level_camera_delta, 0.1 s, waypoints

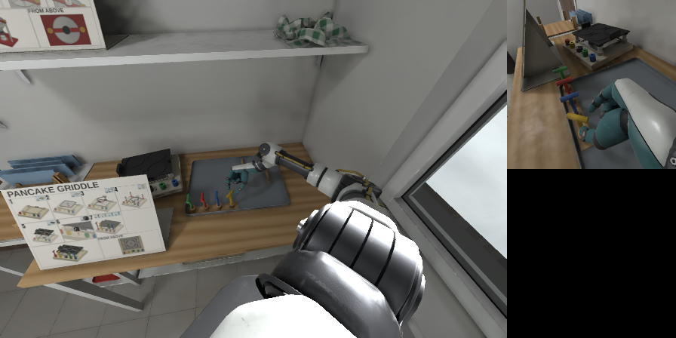R -86 605 467, -37 74 -57, -84 0 55, 15, tips 15 26 124, 15 68 125, 6 43 74, -10 40 66, -21 39 59. Base. Head -49 46. Camera 1556, 0 72 69, 100 0 0

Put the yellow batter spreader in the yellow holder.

R490524484500500500499t500500500i500499500m501499499r500500500l500500500 B500500500 E504500
